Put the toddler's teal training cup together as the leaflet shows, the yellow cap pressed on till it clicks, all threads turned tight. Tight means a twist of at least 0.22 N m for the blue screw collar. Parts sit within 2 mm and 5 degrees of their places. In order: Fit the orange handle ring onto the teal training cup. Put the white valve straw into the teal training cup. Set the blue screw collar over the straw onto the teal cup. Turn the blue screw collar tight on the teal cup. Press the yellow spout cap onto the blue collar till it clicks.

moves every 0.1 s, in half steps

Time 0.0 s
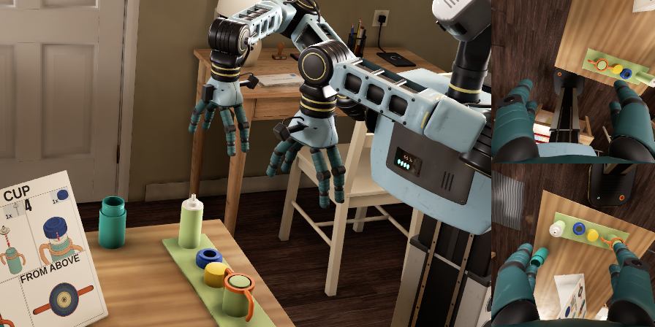C525 R507661630500600500567500425112t519434631i519566631m481566631r481434631e545608696 L546646554500600500433500575112t519566631i519434631m481434631r481566631e611604515

R504498499 L504500499
B500498499
B500493497
B499486493
B498479490
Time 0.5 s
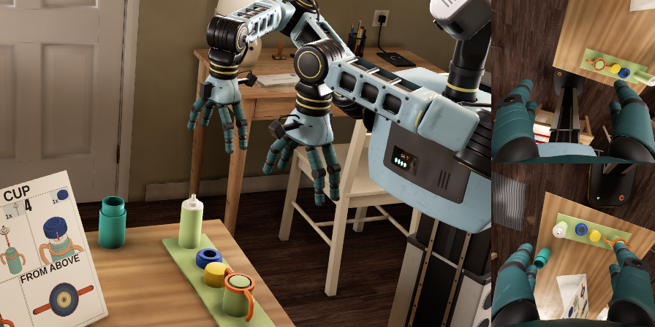C525 R506661632500600500566500425112t519434631i519566631m481566631r481434631e544608699 L545646556500600500434500575112t519566631i519434631m481434631r481566631e609604517

B498471487
B498465484
L499498504 B497459481
B496455479
B496450477
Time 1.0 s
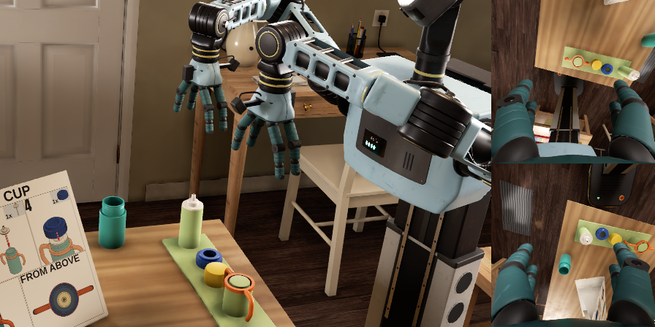C525 R494661659500600500560500420112t519434631i519566631m481566631r481434631e538608720 L527646580500600500440500580112t519566631i519434631m481434631r481566631e591604535

B495446475
B495443473
B495441472
B495440472
B495439472
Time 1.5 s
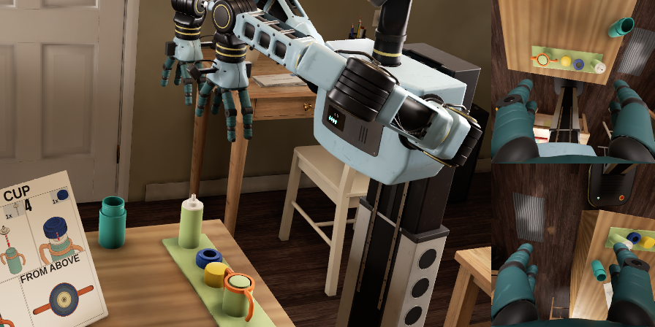C525 R482661699500600500552500415112t519434631i519566631m481566631r481434631e532608754 L507646617500600500448500585112t519566631i519434631m481434631r481566631e566604564

B495439472
B495440472
B495443473
B495446474
B496450476
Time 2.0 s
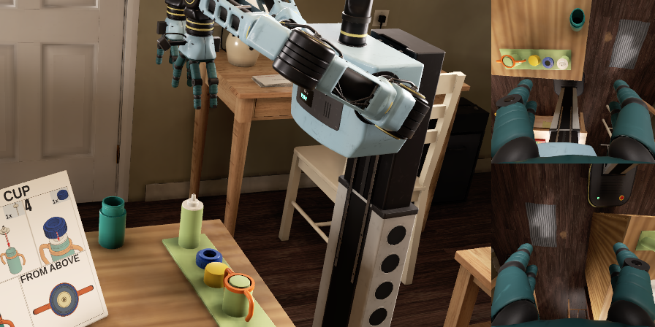C525 R474662739500600500543500410112t519434631i519566631m481566631r481434631e529608789 L490646655500600500457500590112t519566631i519434631m481434631r481566631e544604596

B496454479
R504498497 B497459481
B497464483
B498471486
B499478490
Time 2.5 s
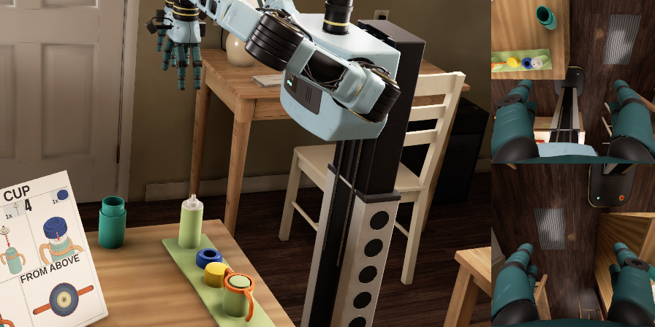C525 R470662765500600500537500407112t519434631i519566631m481566631r481434631e529608813 L482646680500600500463500593112t519566631i519434631m481434631r481566631e530604619

B499485493
B499492496
hold
hold
hold
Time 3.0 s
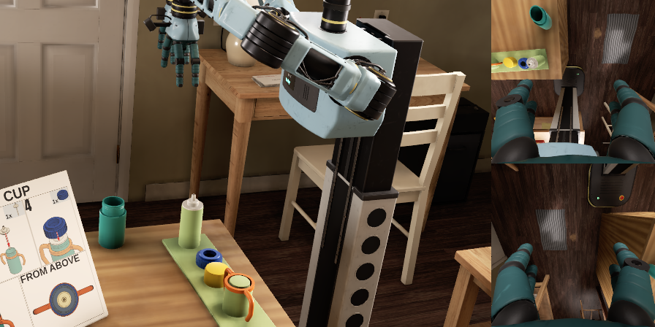C525 R471661768500600500537500407112t519434631i519566631m481566631r481434631e529608817 L481646683500600500464500593112t519566631i519434631m481434631r481566631e528604624

hold
hold
hold
hold
hold
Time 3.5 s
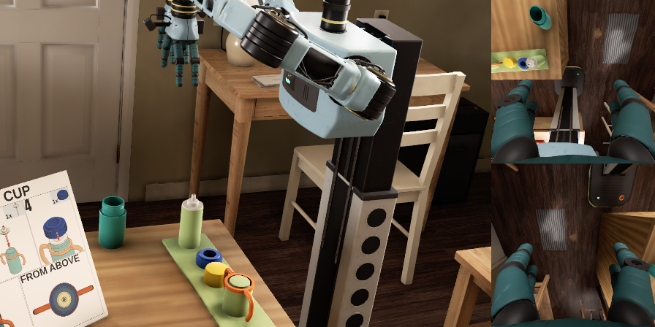C525 R470661768500600500536500407112t519434631i519566631m481566631r481434631e529608817 L481646683500600500464500593112t519566631i519434631m481434631r481566631e528604624

Rt500506500i500494500m500494500r500506500 L509506486500494500500t500494500i500506500m500506500r500494500
Rt500512500i500488500m500488500r500512500 L515514473500486500500t500488500i500512500m500512500r500488500
Rt500511500i500489500m500489500r500511500 L525528450500472500500t500488500i500512500m500512500r500488500
Rt500511499i500489499m500489499r500511499 L534538426500462500500t500489500i500511500m500511500r500489500
Rt500510500i500490500m500490500r500510500 L543550406500454500500t500490500i500510500m500511500r500489500
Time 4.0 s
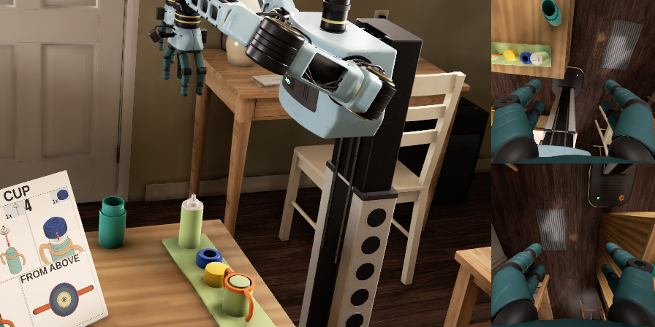C525 R470661768500600500536500407086t519449631i519552631m481552631r481448631e529608817 L484651675500600500450500586086t519551631i519448631m481448631r481552631e531605617

Ri500490501m500490501r500510501 L550560394500452500500i500510501m500510501r500490501
Ri500496500m500496500r500504500 L553566388500450500500t500497500i500503500m500503500r500497500
Rt500508500i500488500m500488500r500512500 L555568387500450498500t500494500i500508500m500508500r500492500
Rt500518498i500475497m500475497r500525497 L555570387500450498500t500485499i500522498m500522498r500478498
Rt500498499i500502499m500502499r500498499 L555570387500450498500t500497500i500504500m500504500r500496500e582534419
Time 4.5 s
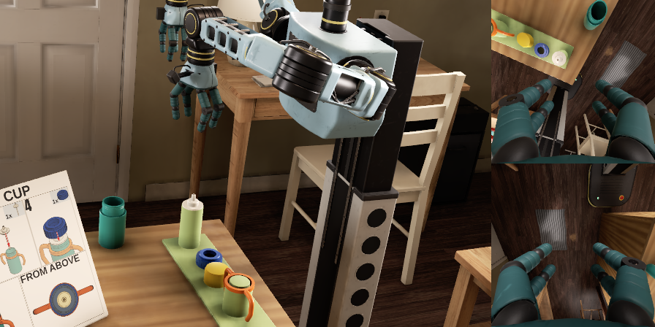C525 R470661768500600500536500407050t519466631i519532631m481532631r481468631e529608817 L494664653500600500423499564055t519537631i519465631m481466631r481535631e543611597

Rt500492500 L555570385500450498500t500506500i500493500m500493500r500507500e589532425
L555570385500450500500i500488500m500488500r500512500
L555570385500450500500
L555570387500450500500
L555568387500450498500
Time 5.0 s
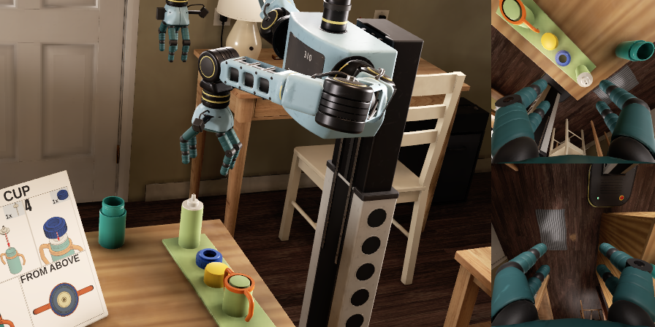C525 R470661768500600500536500407074t519455631i519545631m481545631r481455631e529608817 L504678629499600501406499533074t519545631i519455631m481455631r481545631e563619582

L555568387498450498500
L555568385498450498500
L555566385498452498500
L554564383498450498500
L556564383498450500500
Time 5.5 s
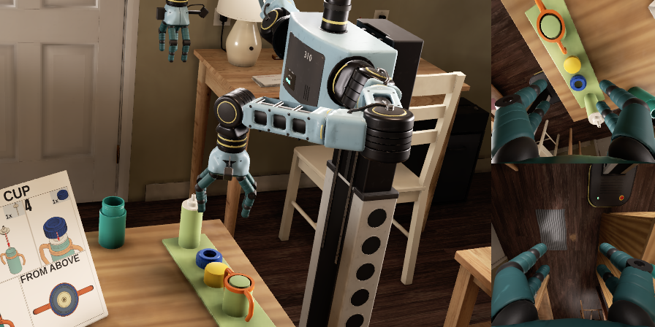C525 R470661768500600500536500407074t519455631i519545631m481545631r481455631e529608817 L515692606500600501400500499075t519545631i519455631m481455631r481545631e584628577

L555564385498450500500
L554562389498450500500
L548556401498450498500
L540548415498452498500
L530540435498460498500
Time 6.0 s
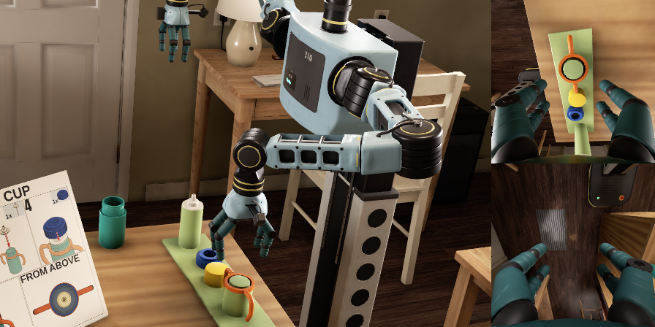C525 R470661768500600500536500407074t519455631i519545631m481545631r481455631e529608817 L524704586500600501406500465075t519545631i519455631m481455631r481545631e599634578

L522532455498470500500
L513520475498482500500
hold
hold
hold
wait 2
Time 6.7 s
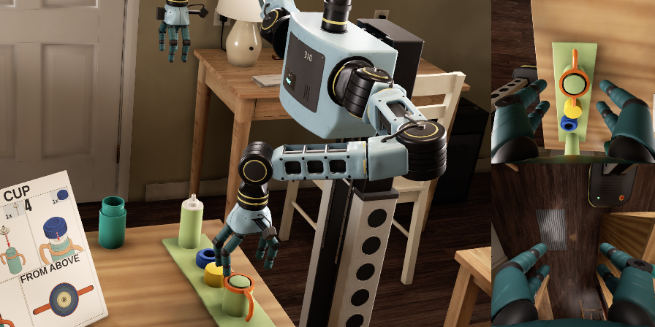C525 R470661768500600500536500407074t519455631i519545631m481545631r481455631e529608817 L526707582500600500410500455075t519545631i519455631m481455631r481545631e601635578

hold
hold
hold
R504498501 L502498502
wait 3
R502500502
hold
hold
R504500499498500500500
R506504491493498495500
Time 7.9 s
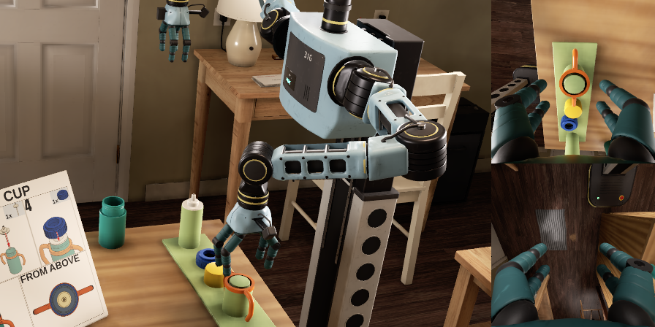C525 R471661768500600500536499407074t519455631i519545631m481545631r481455631e529608817 L526707582500600500410500455075t519545631i519455631m481455631r481545631e601635578

R515512473481494487500
R524522448467490478500
R535526420449486469500e475534507
R544522393431484461500e469544506
R552508371413484452500
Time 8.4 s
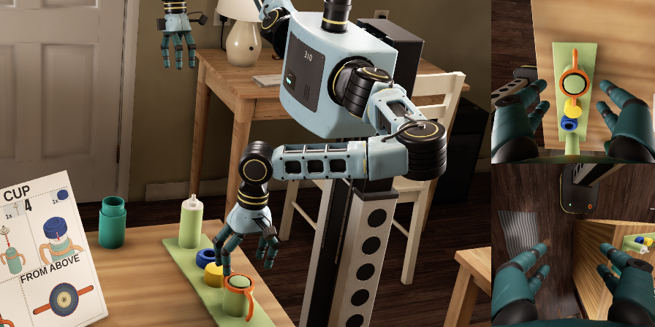C525 R477666753520594471541465415075t519455631i519545631m481545631r481455631e525613818 L526707582500600500410500455075t519545631i519455631m481455631r481545631e601635578

R552488353397486445500
R547462344384492439500 L502498500
R530434343375500435500
R503410353370512428500
R470400367372526421500
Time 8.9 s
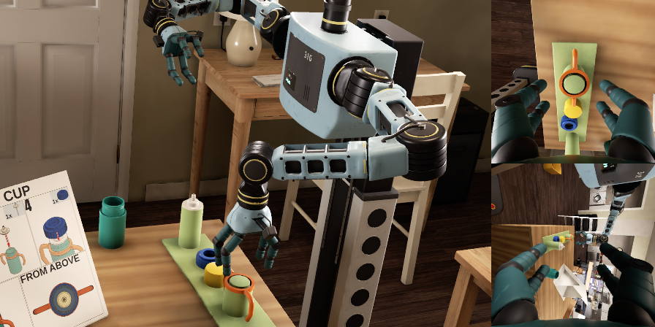C525 R484654721550529418512404473075t519455631i519546631m481546631r481454631e515629818 L527707581500600500410500455075t519545631i519455631m481455631r481545631e601635578

R430406385379540414500e438608463
R393430401394552405500e440608453
R364472411412558397500e441608440
R352526413433560389500e446604431
R355582406457558384500e450596424
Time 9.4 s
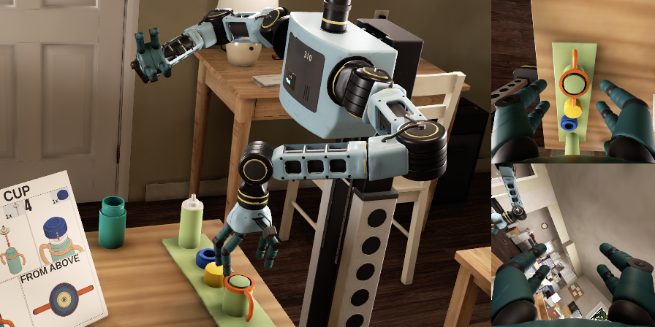C525 R461643701508448415453423543075t519455631i519546631m481546631r481454631e502651808 L526707581500600500410500455075t519545631i519455631m481455631r481545631e601635578

R377636396481552382500e457590419
R412676385501540384500e465584415
R455704376517526391500e473576414
R499712374527512399500e479568414
R537708377533502408500e484558418
